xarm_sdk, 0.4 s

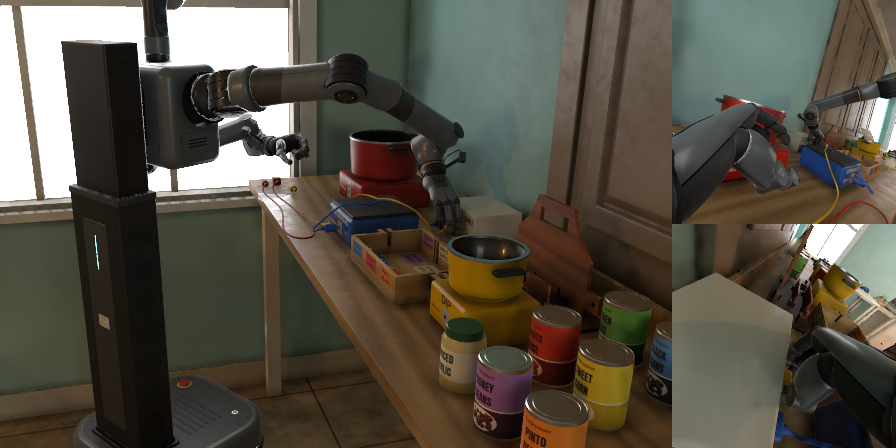R 441 -627 43, 7 -10 -99, -68 -73 2, 18, tips 10 31 122, 25 64 124, 6 67 125, -14 43 56. L 466 -76 141, -45 -81 -37, -65 58 -49, 24, tips 17 -19 123, 26 -74 125, 6 -44 75, -13 -40 66. Base. Camera -986 -1453 574, 73 61 -31, 65 -76 1
right.set_servo_cartesian([440.5, -627.0, 43.4, 178.8, -6.9, -42.8])
right.set_gripper_position(159)
right.move_thumb(9.8, 31.3, 122.2)
right.move_index(25.1, 64.3, 124.2)
right.move_middle(5.6, 67.2, 124.9)
right.move_ring(-13.5, 42.7, 56.5)
left.set_servo_cartesian([465.9, -76.2, 140.9, -126.7, -52.3, -178.4])
left.set_gripper_position(211)
left.move_thumb(16.7, -18.6, 123.4)
left.move_index(26.0, -73.8, 124.9)
left.move_middle(5.6, -44.0, 74.9)
left.move_ring(-13.1, -40.4, 66.4)
base.move(0.0, 0.0, 0.0)

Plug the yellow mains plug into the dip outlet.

right.set_servo_cartesian([447.4, -632.8, 40.0, 179.9, -10.9, -37.5])
right.set_gripper_position(28)
right.move_thumb(23.1, 76.8, 96.5)
right.move_index(23.2, 38.6, 113.5)
right.move_middle(5.6, 42.5, 113.3)
right.move_ring(-13.4, 42.8, 56.4)
left.set_servo_cartesian([467.6, -78.2, 140.0, -126.8, -52.4, -178.3])
left.set_gripper_position(214)
left.move_thumb(16.4, -17.9, 123.4)
left.move_index(26.0, -73.2, 124.9)
left.move_middle(5.6, -44.0, 75.0)
left.move_ring(-13.2, -40.4, 66.5)
base.move(0.0, 0.0, 0.1)
